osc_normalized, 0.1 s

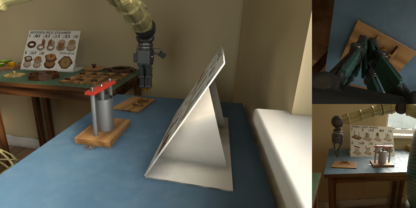R 645 360 84, 0 1 -100, -16 -99 -1, 3. Base. Camera 739 -646 329, -5 95 -32, 100 5 0

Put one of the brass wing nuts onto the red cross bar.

[0.001, 0.000, 0.058, 0.000, 0.000, 0.000, 1.00, 0.000, 0.000, 0.000]
